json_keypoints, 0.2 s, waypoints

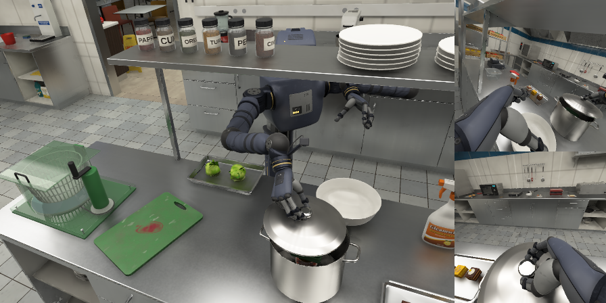R 781 -382 278, 51 37 -78, 61 -79 2, 31, tips 14 21 124, 24 69 126, 6 64 125, -9 40 58, -21 40 53. L 475 9 333, 42 -74 -52, -90 -38 -19, 96, tips 15 12 123, 21 -106 124, 4 -106 125, -13 -107 122, -28 -104 102. Camera 1393 -781 978, -80 24 -55, 34 94 -9
{"right": {"points": [720.4, -427.0, 371.7, 766.1, -362.5, 277.9, 796.9, -402.5, 279.1], "thumb": [14.0, 21.1, 124.1], "index": [24.2, 69.1, 125.5], "middle": [6.1, 64.2, 124.9], "ring": [-9.5, 40.3, 58.2], "little": [-21.2, 40.2, 53.0]}, "left": {"points": [424.6, 97.5, 396.2, 422.7, -13.6, 322.6, 527.7, 30.8, 344.2], "thumb": [15.0, 12.0, 123.1], "index": [21.1, -105.6, 124.2], "middle": [4.0, -106.2, 125.3], "ring": [-12.6, -106.9, 121.5], "little": [-28.2, -104.4, 102.2]}}

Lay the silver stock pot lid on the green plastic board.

{"right": {"points": [683.9, -453.3, 388.0, 740.3, -399.8, 294.8, 759.2, -429.8, 295.8], "thumb": [17.0, 42.4, 118.4], "index": [22.3, 56.9, 122.5], "middle": [5.5, 56.2, 122.1], "ring": [-9.5, 41.1, 56.7], "little": [-21.0, 40.8, 52.1]}, "left": {"points": [422.9, 97.4, 396.6, 421.2, -13.7, 323.0, 526.1, 30.8, 344.9]}}
